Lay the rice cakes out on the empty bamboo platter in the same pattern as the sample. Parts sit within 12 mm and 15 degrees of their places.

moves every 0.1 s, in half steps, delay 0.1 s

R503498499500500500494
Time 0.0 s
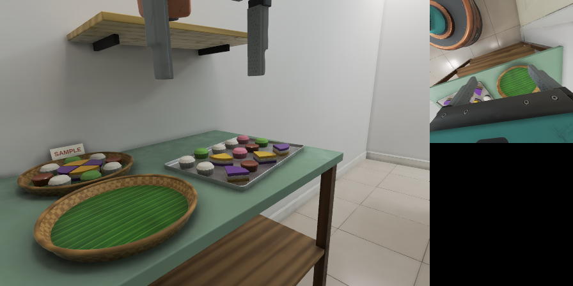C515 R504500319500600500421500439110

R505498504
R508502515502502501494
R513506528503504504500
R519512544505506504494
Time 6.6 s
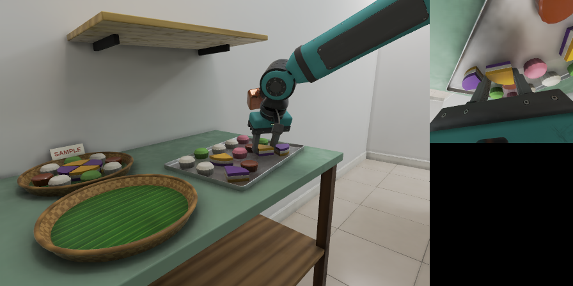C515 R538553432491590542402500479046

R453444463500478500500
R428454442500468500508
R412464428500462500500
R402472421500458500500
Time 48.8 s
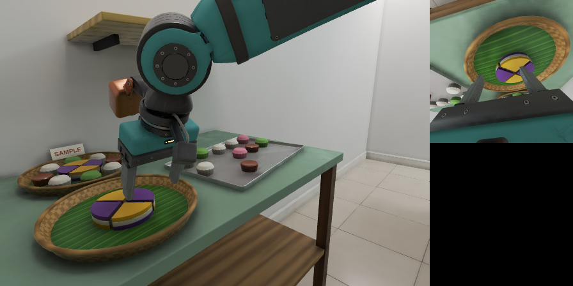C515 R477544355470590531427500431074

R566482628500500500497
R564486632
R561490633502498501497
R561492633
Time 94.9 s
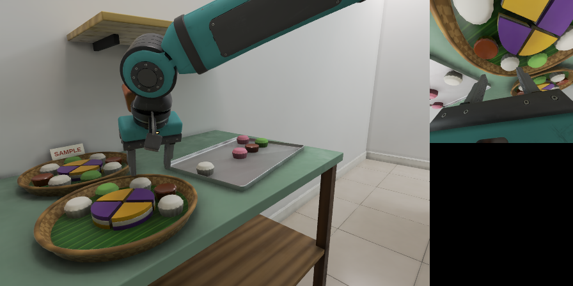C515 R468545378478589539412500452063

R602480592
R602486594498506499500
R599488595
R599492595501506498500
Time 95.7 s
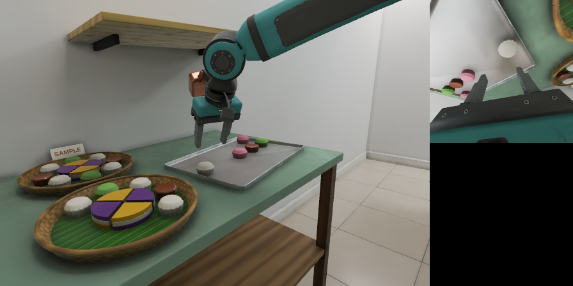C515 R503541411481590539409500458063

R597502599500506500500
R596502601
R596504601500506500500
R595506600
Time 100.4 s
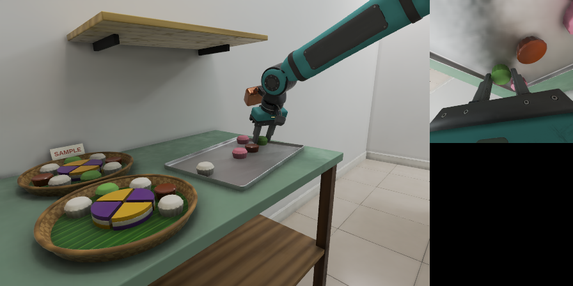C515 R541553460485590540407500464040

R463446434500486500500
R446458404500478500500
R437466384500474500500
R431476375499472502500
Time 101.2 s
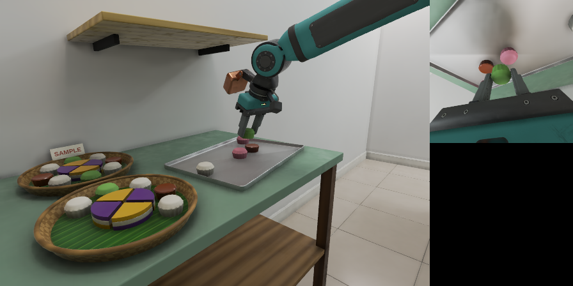C515 R524541430476590536417501444040

R427494368497470501500
R427498368499470502500
R427498368499470502500
R430500367499470502500
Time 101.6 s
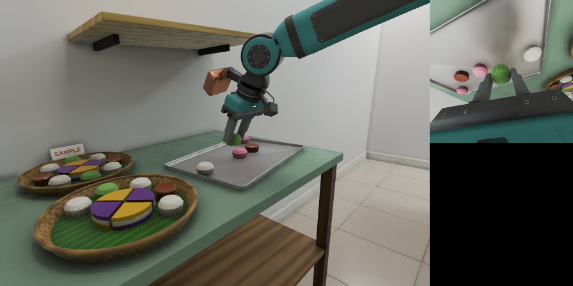C515 R510541406470590531429501429040

R430500367498470499500
R428502367498468499500
R428504367497468501500
R430506367497470501500
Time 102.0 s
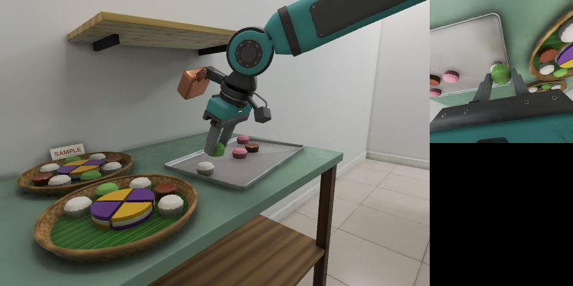C515 R498541384465590525443501418040

R430508367499470502500
R430510367499470502500
R429512369499470502500
R434512376497472501500
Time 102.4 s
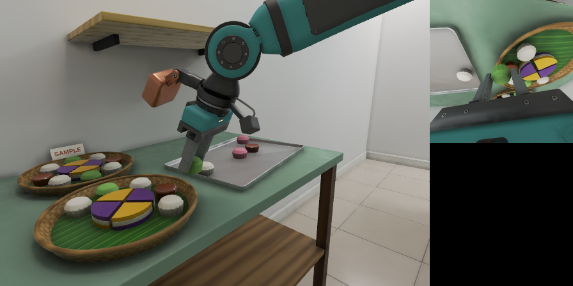C515 R488542365462590520456501410040

R440514388497474501500
R449514405497478501500
R460514421497482501500
R472512443500486500500
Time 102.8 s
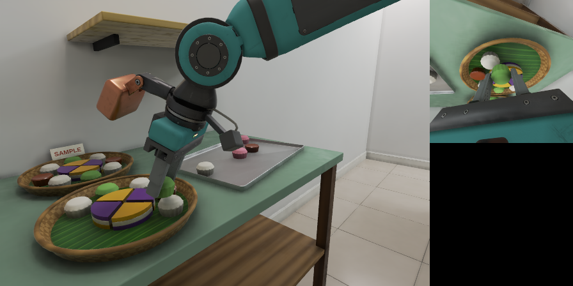C515 R477545346459590513470500405040

R481510460500490500500
R491504478
hold
hold
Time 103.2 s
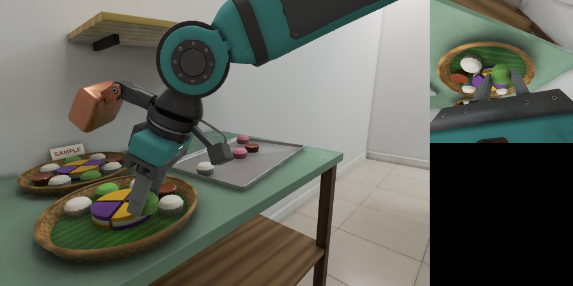C515 R473547338459590511476500403040

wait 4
R504496502
hold
hold
hold
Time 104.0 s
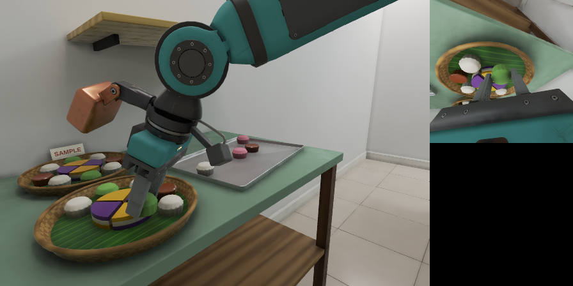C515 R473547338458590510476500403040

R503498499
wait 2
R503506499
R503516499
R503528499
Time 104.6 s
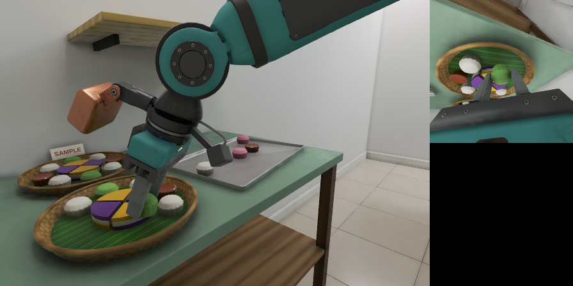C515 R473548338458590510476500403040

R503536499
R503536499
R503530499
R502520501
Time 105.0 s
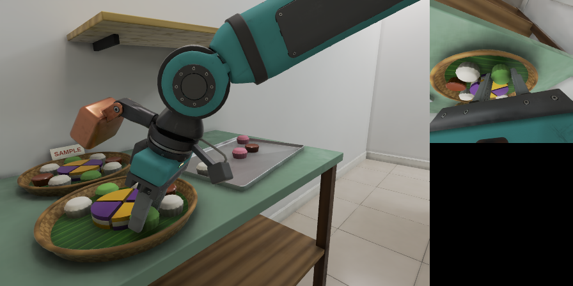C515 R473554338459590510476500403040

R502512501
R502506501
R503502499500500500513
R503500499
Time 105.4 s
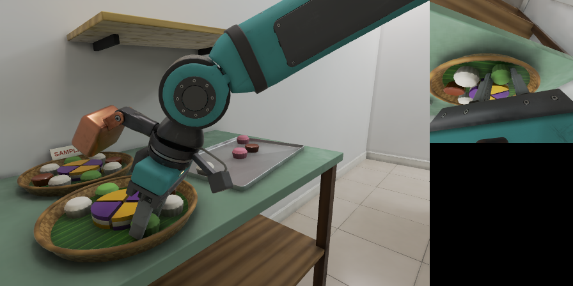C515 R473556338458590510476500403042

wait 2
R504496500
R507488499
R512478499
R520460496
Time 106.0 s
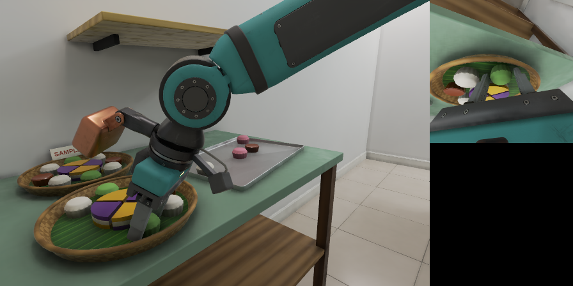C515 R473556338459590510476500403053

R527448499
R542442520499502502500
R555444548499506502510
R566454580500510500500
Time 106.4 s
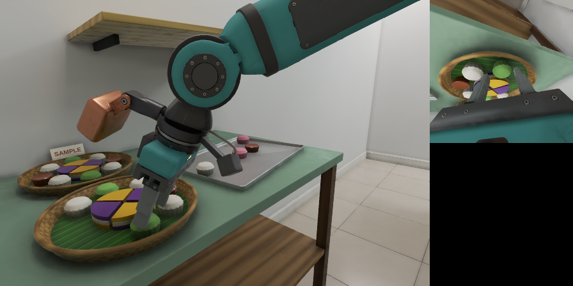C515 R477549338458590510476500403053

R574464601500514500500
R575474613500516500500
R574480619502516501500
R574486621502516501500
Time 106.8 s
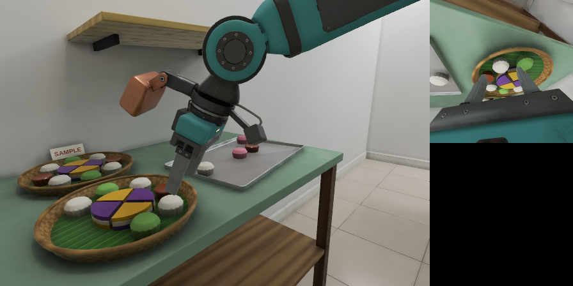C515 R488543353459590512470499405063

R572490624502516501500
R572492624502516501500
R571494626502514501500
R571496626503514499500
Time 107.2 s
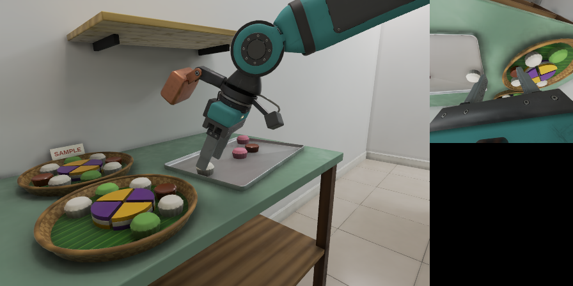C515 R500542373459590516461499408063

R568498627501516498500
R568502627501516498500
R568502627502516501500
R568504627502516501500
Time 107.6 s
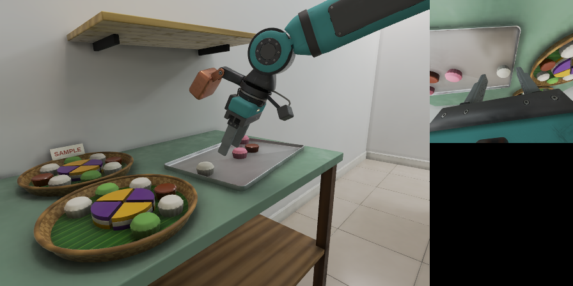C515 R513541397461590520453499412063

R567506626502516501500
R566508628503516499500
R564510627503516499500
R560512621503514499500
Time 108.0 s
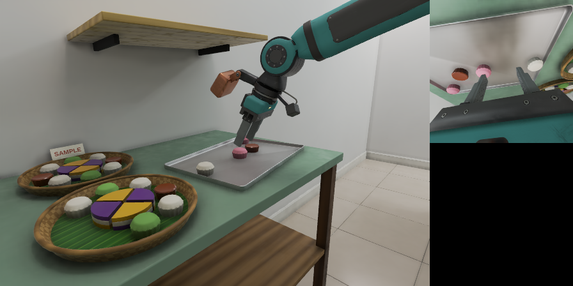C515 R522543416463590523446499416063

R554514611503514499500
R544514594503512499500
R534512578502510501500
R524510558
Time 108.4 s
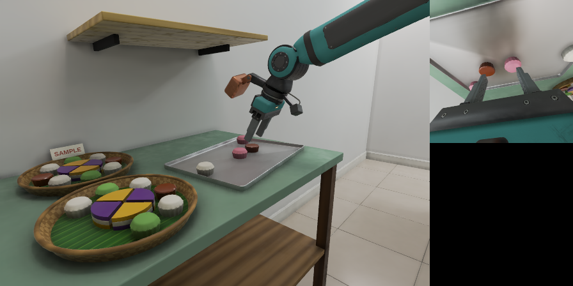C515 R532545436465590527439500421063

R516508541500504500500
hold
R505502509
hold
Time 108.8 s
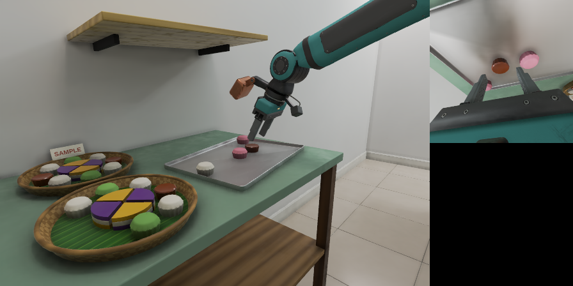C515 R534547443465590527437499422063

hold
hold
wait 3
R499498497
hold
